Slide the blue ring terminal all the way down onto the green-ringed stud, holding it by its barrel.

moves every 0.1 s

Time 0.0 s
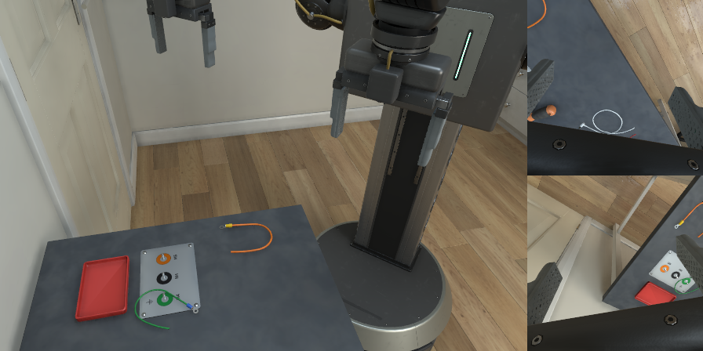C539 R464578435500600500585500447110e476495498 L541578362500600500585500447110e605493389

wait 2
R499499500499500500500
R498499500498500499500
R497499500497500499500
R495498500496501499500
R493498499494501498500
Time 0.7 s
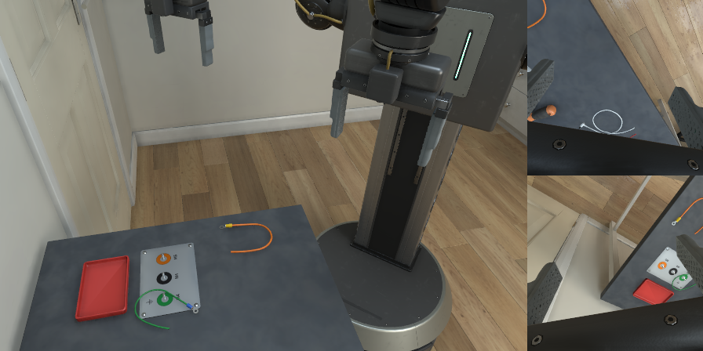C539 R463578435501600496585497447110e475496500 L541578362500600500585500447110e605493389

R492497499493501498500
R490497500492501497500
R489497500490501497500
R488497499489501497500
R487496499488502497500
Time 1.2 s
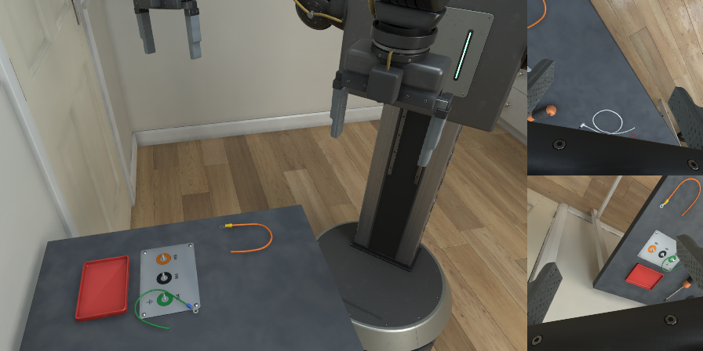C539 R458576434506598481583484447110e469502510 L541578362500600500585500447110e605493389

R485496499486502496500
R484495499485502496500e488523531
R483496499484502496500e489525531
R482496498483502496500
R481497498482502495500
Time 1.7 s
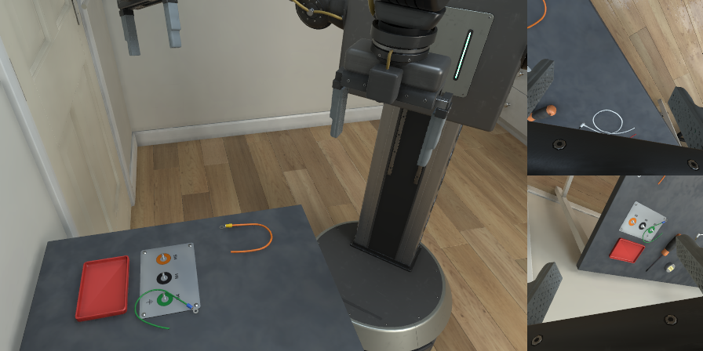C539 R451574433512590459580467450110e463514525 L541578362500600500585500447110e605493389

R480497497481502495500
R479498497480503495500
R479498496480503495500
R480498495479504495500e489551523
R480500493478504495500e490556520
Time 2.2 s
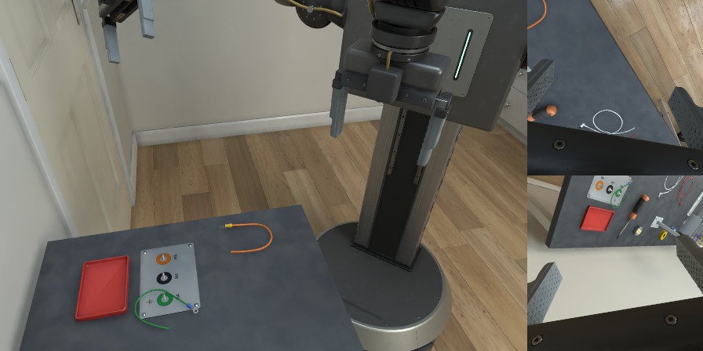C539 R439573431518567428573442463110e455537539 L541578362500600500585500447110e605493389

R480501491477504494500e491560516
R480502490477504494500
R481502487477504494500
R483503484477504493500e496567497
R484504481477505493500e497568491
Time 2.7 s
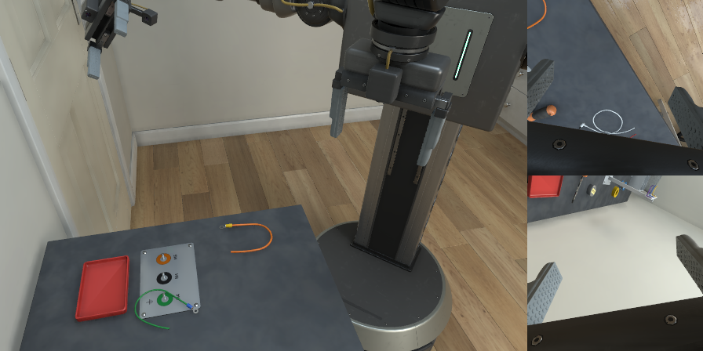C539 R430574425518532407563423486110e451569543 L541578362500600500585500447110e605493389

R487504478477504492500e499571483
R489504475477504491500e501571475
R491503470478504491500e504568468
R495503466478504491500e506564461
R499502462479504490500e509560455
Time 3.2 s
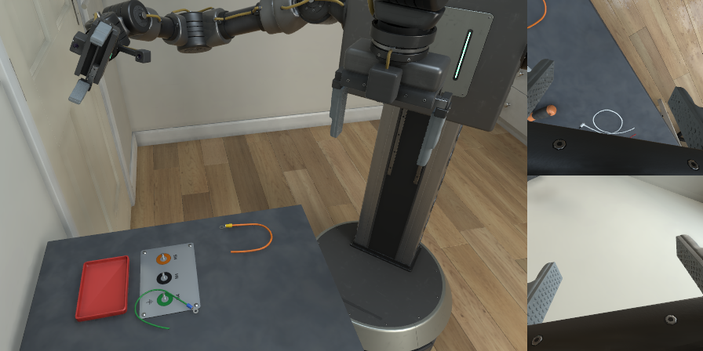C539 R425576411513491401549414514110e452603529 L541578362500600500585500447110e605493389

R502504457481503488500e512556448
R505508449486501485500e513548440
R512519434493497480500e514539429
R525538416505490473500e512526420
R540557408520482469500e506506420
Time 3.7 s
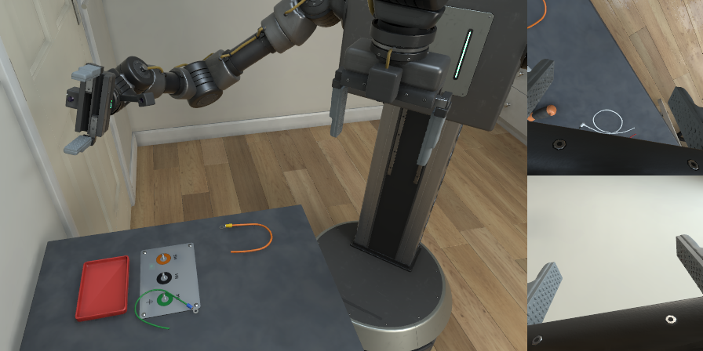C539 R428581386508470405525408531110e459625496 L541578362500600500585500447110e605493389

R552568417531477470500e500488427
R556569437538476472500e498476436
R557565456542479473500e499471440
R556557466545485475500e505468437
R553546466543493480500e514470434
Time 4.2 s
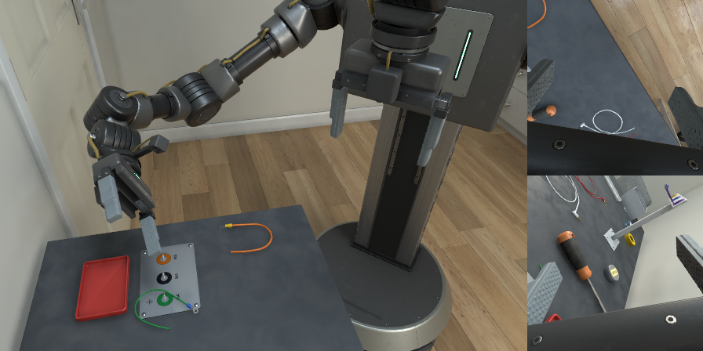C539 R458616350541521412471411465110e462615462 L541578362500600500585500447110e605493390

R545531464535501487500e522477437
R535520464527507493500e528485446
R526514465521510496500e531489453
R519513468517512499500e530492461
R514514471516512502500e529492467
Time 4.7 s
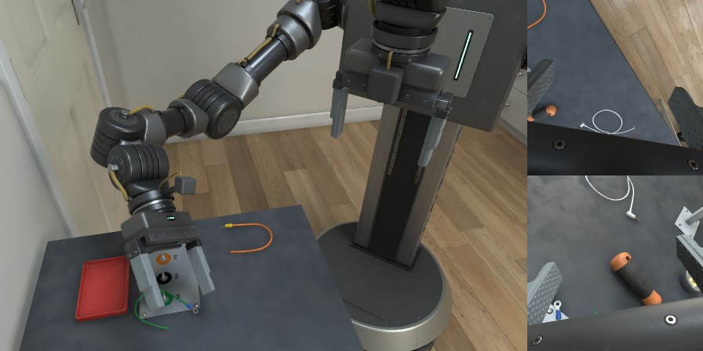C539 R476628333539554425455440434110e476607436 L541578362500600500585500447110e605494390

R510513475516512504500e527490470
R506513481517512506500e524488474
R502513487518511509500e522486477
R497512494518509511500e519484480
R495510500518508511500e516483482
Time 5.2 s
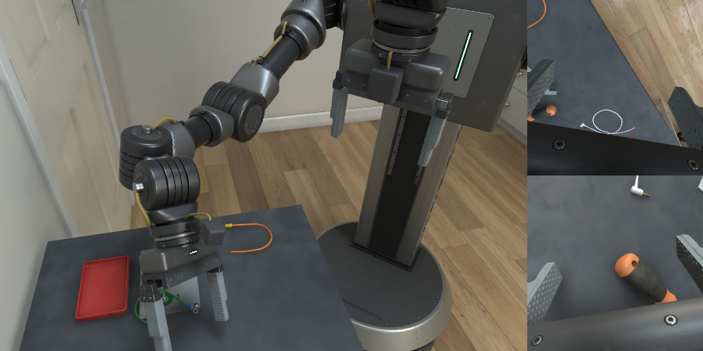C539 R480634324518578440449455427110e488600423 L541578362500600500585500447110e605493389

R493508505519507512500e514482484
R492506509520506512500e514482485
R492503513520505511500e513482487
R493500516520504510500e511482489
R495498519519503509500e510483490
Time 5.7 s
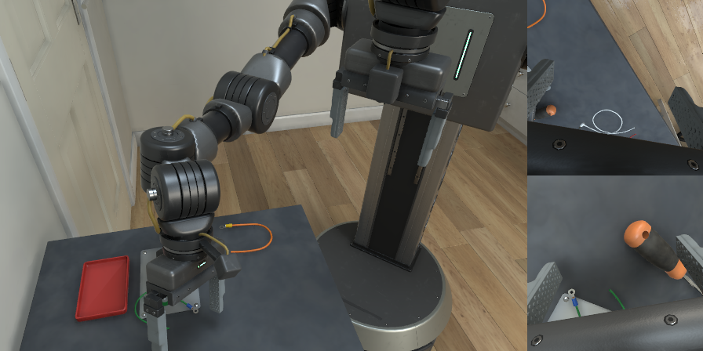C539 R477637328499594465449469420110e495590416 L541578362500600500585500447110e605493389

R496496519518503507500e509485492
R497495519516503506500
R498494519515502505500
R500493518514501504500e506487495
R501493516513501503500e507489495
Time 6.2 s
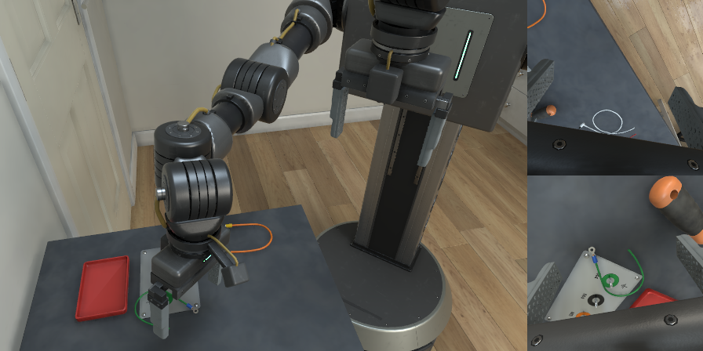C539 R475634338486599495448489415110e499583413 L541578362500600500585500447110e605494390

R502494514511501503500
R502493512509501502500
R502495510507501501500
R501496507505501501500
R500498504
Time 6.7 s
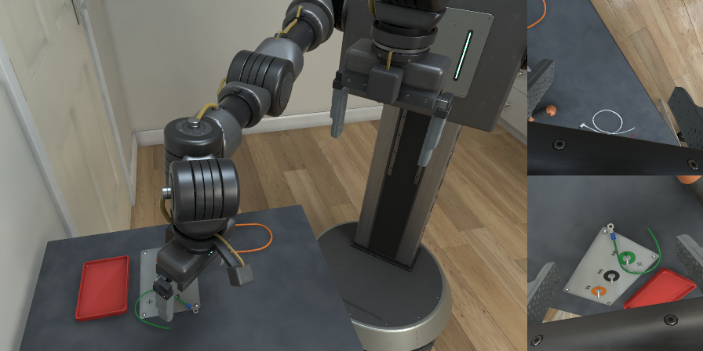C539 R476631344483598510447499415110e501579411 L541578362500600500585500447110e605494390

hold
hold
hold
R499503502500500500460
R497507503500500500460
R495512504500500500460
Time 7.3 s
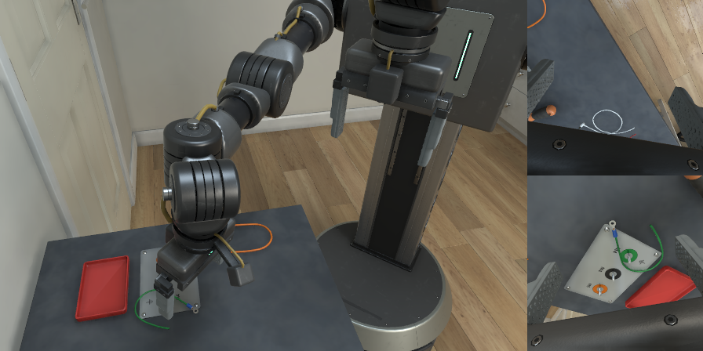C539 R476632345482598511447500415108e500580412 L541578362500600500585500447110e605494390

R494515505500500500460
R494517505500501500460
R494516505500501500460
R495516504500500500460
R495517504500500500470
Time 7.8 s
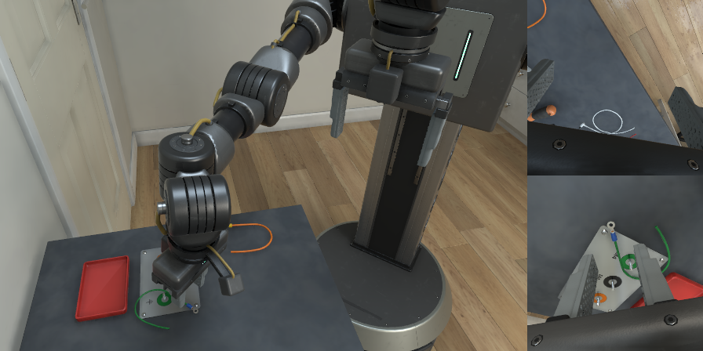C539 R473640347483598511446500416036e499586413 L541578362500600500585500447110e605494390

R496517503
R496516503
R498514502
R498510502
R499507501
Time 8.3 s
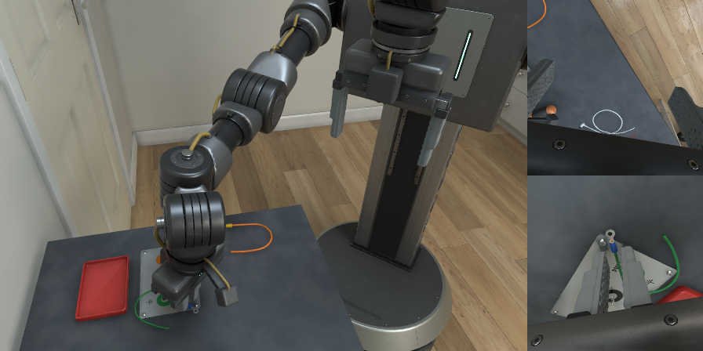C539 R471648348483598511446500416013e498590415 L541578362500600500585500447110e605494390

R499506500
hold
R500502501
hold
R500500501500500500487
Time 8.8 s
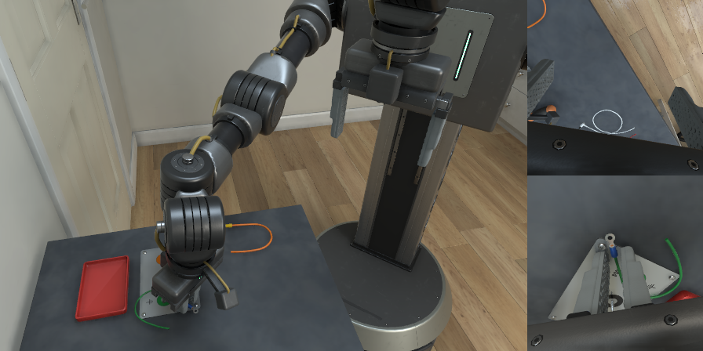C539 R470650349483598511446500416013e498591415 L541578362500600500585500447110e605494390

hold
hold
R500500500
R500499500
R500497500
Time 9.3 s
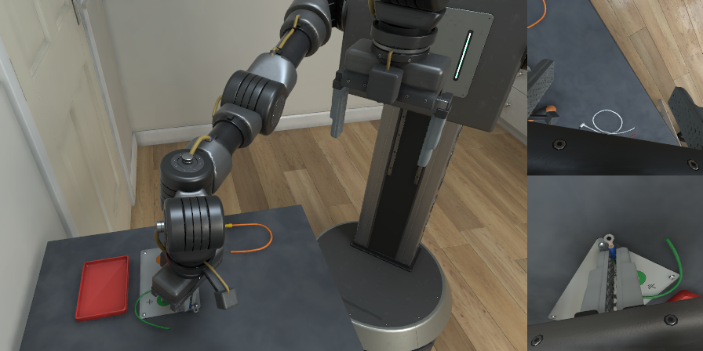C539 R470650349483598511446500416005e498590415 L541578362500600500585500447110e605494390

R500492500
R500486500
R500480500
R500475500
R500476500
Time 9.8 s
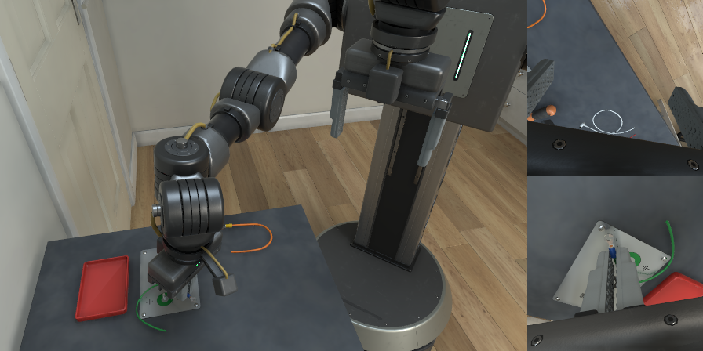C539 R470642349482598511446500416005e497588415 L541578362500600500585500447110e605494390

R500479500
R501486500
hold
hold
R500500500
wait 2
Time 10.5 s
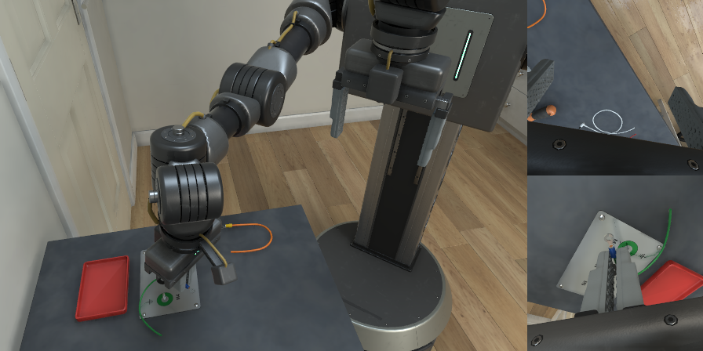C539 R470636348483598511446500416005e497586414 L541578362500600500585500447110e605494390

R498499500500495500500
R496498500501489500500
R493497500501480500500
R492498499500474500500e493497503
R492498499500470500500e492498504
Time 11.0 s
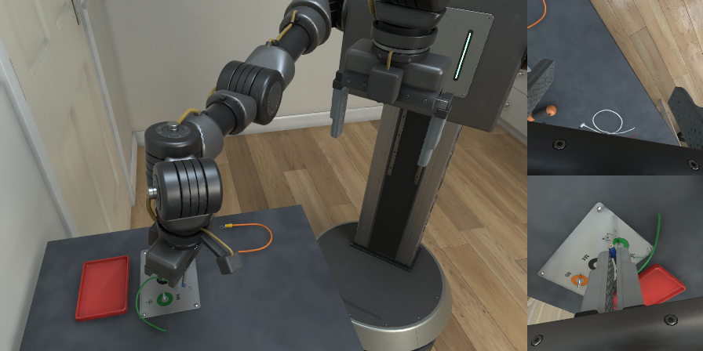C539 R469635348480598508463501407005e496585415 L541578362500600500585500447110e605494390

R492499499500469500500e492498504
R493499499501470500500
R494500498501469500500
R494500498500469500500
R495501499500469500500
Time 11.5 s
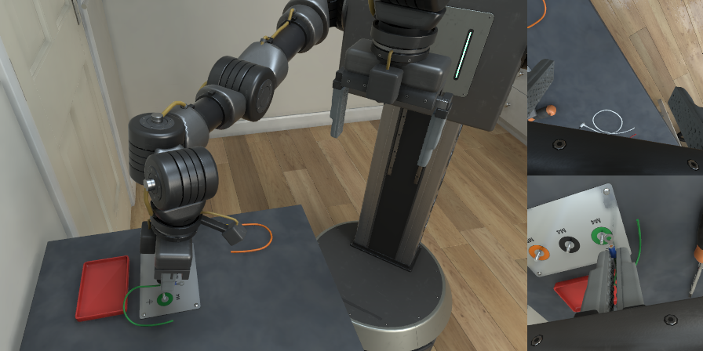C539 R465635347479598496522501402005e492584417 L541578362500600500585500447110e605493389

R495502499500470500500
R495501499500469501500
R496502499500469501500
R496503499500470500500
R496504499500469500500
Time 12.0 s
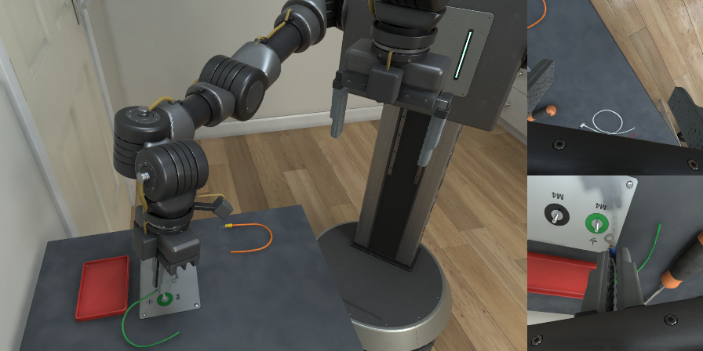C539 R462636347483597486570502428005e487585419 L541578362500600500585500447110e605493389

R496504498500470500500
R496506499500470500500
R496508499499470500500
R497513499499475500500
R497516500500482500500
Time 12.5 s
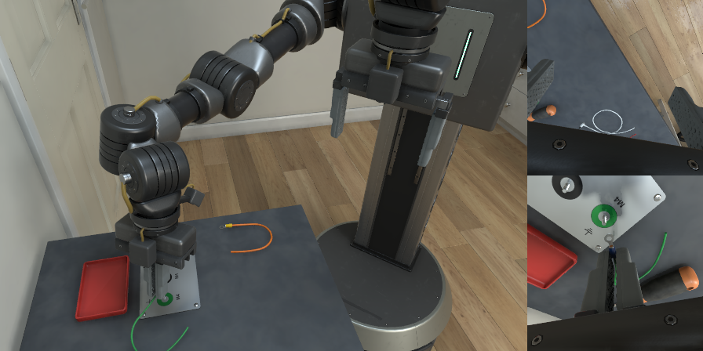C539 R460640346492597478596502471005e483585422 L541578362500600500585500447110e605493389

R498515500500491501500
R499511500
R500506500
R500502500
hold
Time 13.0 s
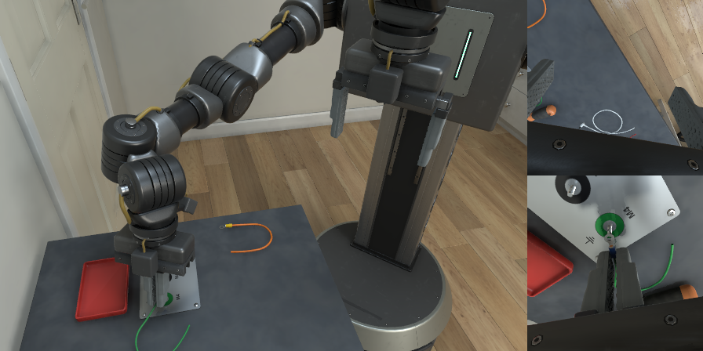C539 R460645346493597478598502479005e483588423 L541578362500600500585500447110e605493389

hold
R501501500
R501502499
hold
R500501500
R500501500500499500500
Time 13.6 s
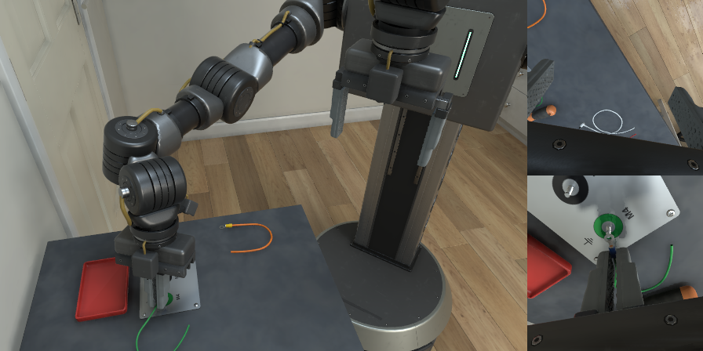C539 R460646346493597478598502479005e483588423 L541578362500600500585500447110e605493389

hold
hold
hold
R500500501
hold
R500501500
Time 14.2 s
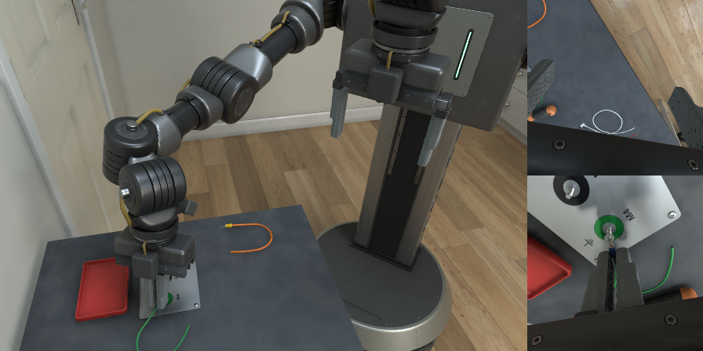C539 R460646346493597478598502479005e483588423 L541578362500600500585500447110e605493389

hold
hold
R500501500
hold
hold
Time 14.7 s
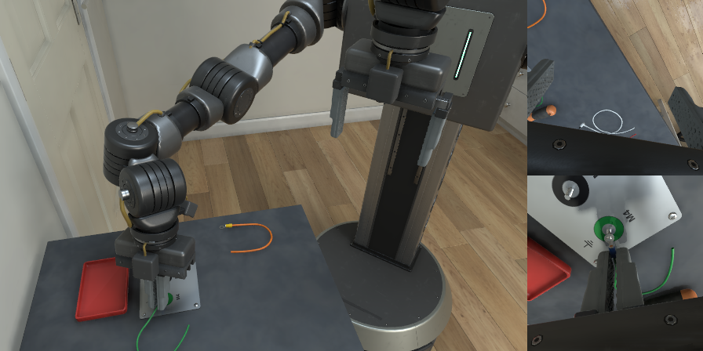C539 R460647346493597478598502480005e483589423 L541578362500600500585500447110e605493389

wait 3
R500502500
R500503500
R500504500
R500504500
R501504500
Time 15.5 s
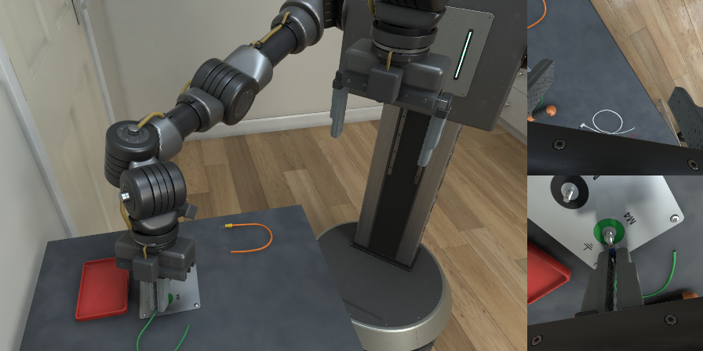C539 R460648346493597478598502479005e483589423 L541578362500600500585500447110e605493389

R501504500
R500503500
R500503500
hold
hold
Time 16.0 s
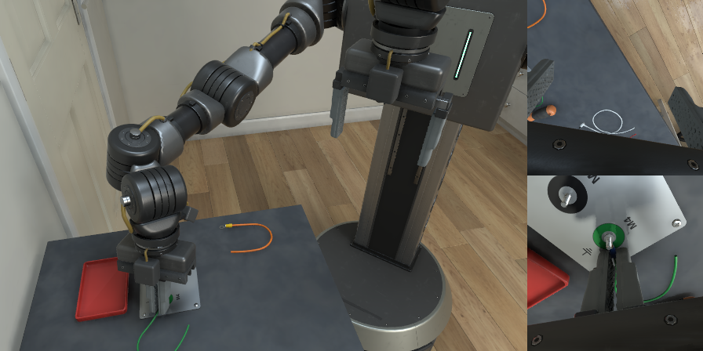C539 R460650346493597478598502480005e483590423 L541578362500600500585500447110e605493389

R500500500
hold
hold
R500500500500500500512
hold
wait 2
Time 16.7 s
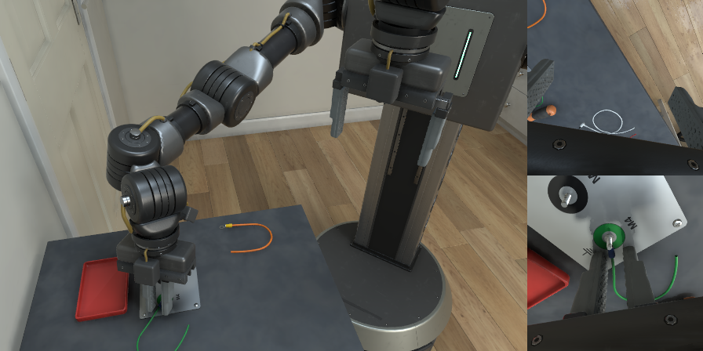C539 R460650346493597478598502480017e483590423 L541578362500600500585500447110e605493389

R501498500
R501494501
R500493501e498492499
R500495501e498484497
Re499481496
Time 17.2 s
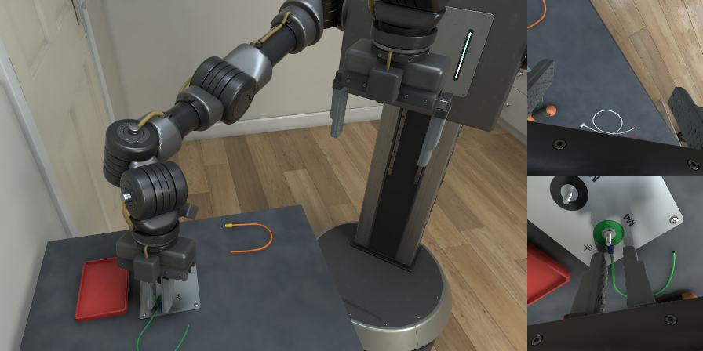C539 R460648346493597478598502480017e483588423 L541578362500600500585500447110e605493389

R500499500e501481495
Re503481494
Re505481493
Re506481491
Re509483491
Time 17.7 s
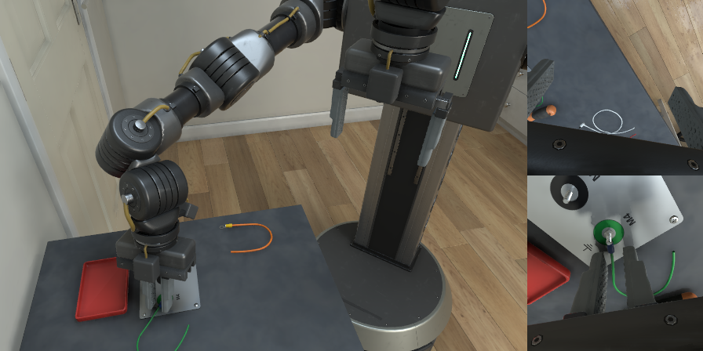C539 R460648346493597478598502480017e485578420 L541578362500600500585500447110e605493389

Re513484490
R500498500500500500517e514485490
R500488503e499493501
R502478506
R502477509
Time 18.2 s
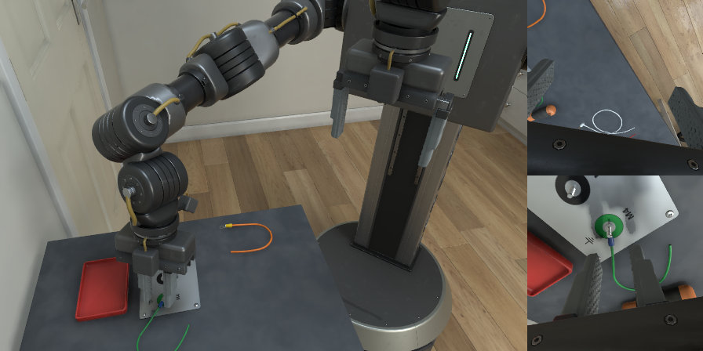C539 R460643347493597478598502479034e486573419 L541578362500600500585500447110e605494390

R502479507499500500500
R502482506e485491510
R503484508500500500500e487481510 Le500500499
R504485510e487480510 Le500500500
R503485511501500499500e487484511 Le501500501
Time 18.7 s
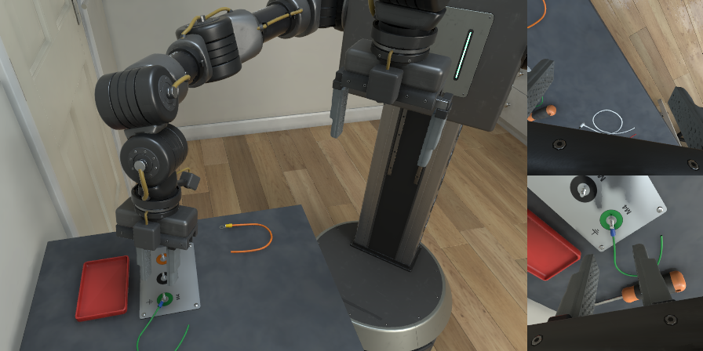C539 R461635350492597477598503479034e477568424 L541578362500600500585500447110e605494389

R501488508e490488509
hold
R501499501
hold
hold
